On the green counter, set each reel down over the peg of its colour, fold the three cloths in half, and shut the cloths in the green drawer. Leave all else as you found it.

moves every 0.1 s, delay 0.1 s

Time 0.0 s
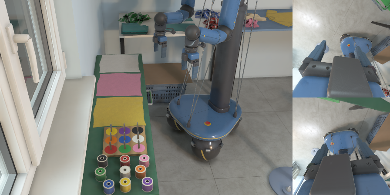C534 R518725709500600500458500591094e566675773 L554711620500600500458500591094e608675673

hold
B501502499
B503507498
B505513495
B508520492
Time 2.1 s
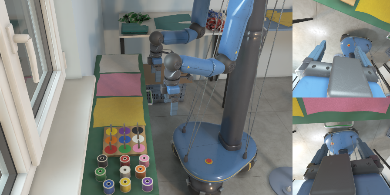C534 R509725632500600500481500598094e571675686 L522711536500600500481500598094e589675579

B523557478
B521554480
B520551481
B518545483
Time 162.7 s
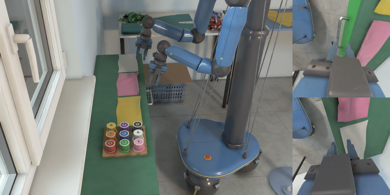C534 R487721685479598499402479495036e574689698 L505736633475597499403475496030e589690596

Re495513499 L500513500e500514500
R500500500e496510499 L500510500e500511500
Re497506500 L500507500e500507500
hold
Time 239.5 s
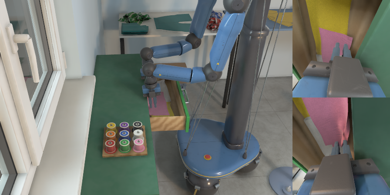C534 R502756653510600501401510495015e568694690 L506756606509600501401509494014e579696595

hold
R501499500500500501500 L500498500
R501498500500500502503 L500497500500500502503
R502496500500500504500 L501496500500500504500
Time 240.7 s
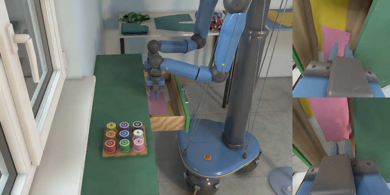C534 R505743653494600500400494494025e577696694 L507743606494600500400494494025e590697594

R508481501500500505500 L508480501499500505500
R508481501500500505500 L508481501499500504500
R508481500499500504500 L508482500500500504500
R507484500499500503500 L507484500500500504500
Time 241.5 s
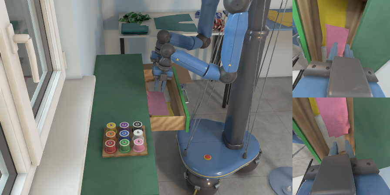C534 R510729654483599499402483494028e583697697 L513729606482598499402482494028e598697592

L500499500
hold
hold
hold
R500503502500500500497 L501503503500500500497
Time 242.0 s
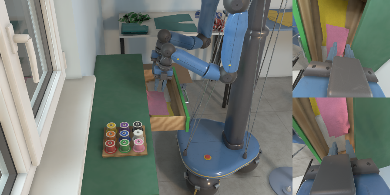C534 R511729654483598499402483494028e583697697 L513729606482598499402482494028e598697592

R499507504500500501491 L502507507500500501500
R499513506 L503512511
R499517509500500501487 L504517515
R498520511 L505521518500500501486
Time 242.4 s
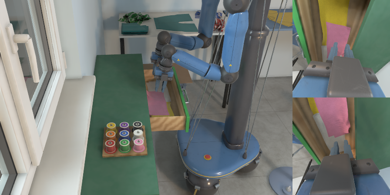C534 R510733656482598499402482494013e585697698 L514733610482598499402482494025e599697592

R498522512500501501496 L505522520500500501482
R498523512 L505523520500501501500
R498524512500500502495 L505524519500501502495
R498526510 L505525516
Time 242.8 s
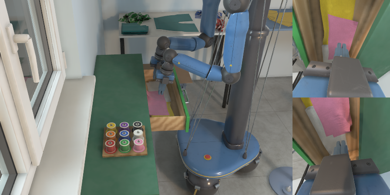C534 R509745662480598499402480495000e590697701 L516745620480598498402479495000e602697590

R498527508 L504527512
R499529505 L503529507
R499529501 L502529503
R500525500 L501525501
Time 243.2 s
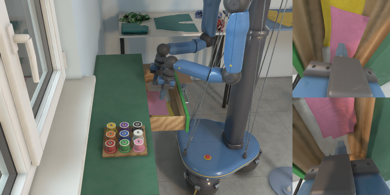C534 R509756664480598499402480495000e591697702 L518756623479598498402479495000e602697590

R500519500 L501520500
R500513500 L501513500
R500508500 L500507500
L500503500
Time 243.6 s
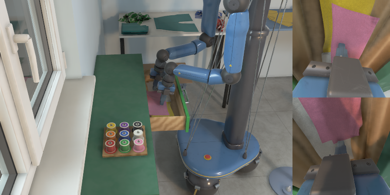C534 R508764664479598499402479495000e591697702 L518764623479598499402479495000e602697590

L500501500
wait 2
R500500500
R500502500 L500501500
R500503500 L500503500
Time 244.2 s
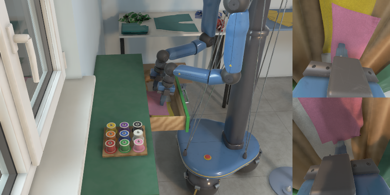C534 R508764664479598499402479495000e591697702 L518764623479598499402479495000e602697590

R500503500 L499504500
R499503500 L499504500
R499503500 L500504500
hold
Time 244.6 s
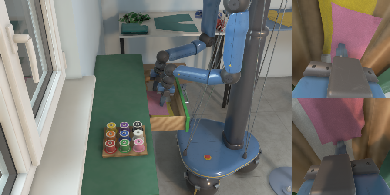C534 R508766664479598499402479495000e590697702 L518766623479598499402479495000e601697590

R500501500
hold
L500503500
L500502500
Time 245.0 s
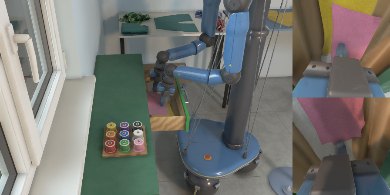C534 R508766664479598499402479495000e590697702 L518766623479598499402479495000e601697590

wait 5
R500502500
hold
R500501500 L500503500
hold
hold
L499502500
L497502500
L495502501
L495502501
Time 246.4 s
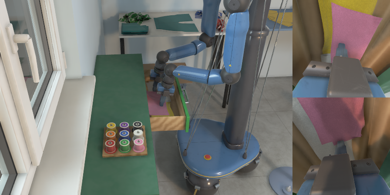C534 R508766664479598499402479495000e590697702 L517766624479598499402479495000e600697591

L495501501
L495501501
L495501501
L495501500
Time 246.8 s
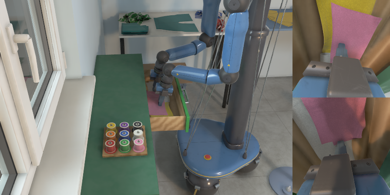C534 R508766664479598499402479495000e590697702 L515766624479598499402479495000e599697591

L495501501
L495501501
L495501501
L495501501
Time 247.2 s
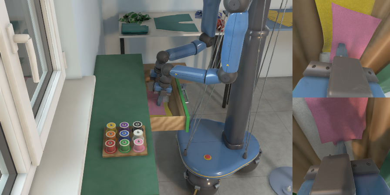C534 R508766664479598499402479495000e590697702 L513766624479598499402479495000e597697592

L496501501
hold
hold
hold
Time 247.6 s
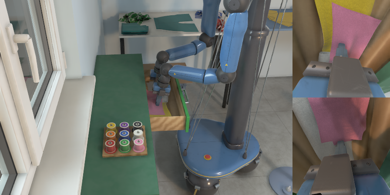C534 R508766664479598499402479495000e590697702 L512766625479598499402479495000e596697593

L499502500
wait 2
R500498500 L500498500
R501494500 L500493499
R502490499 L501487498
R504487499 L502482496500499500510
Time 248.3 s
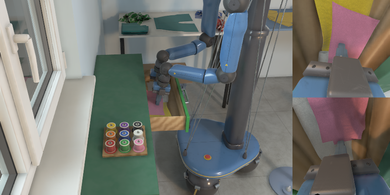C534 R509764664479598499402479495000e591697702 L512763624479598499402479495000e597697592

R507489497499502498500 L505480491500499500506
R511494494499505495510 L508479486500500499508
R512497492500506495506 L508480484
R512498492500506495507 L508481483
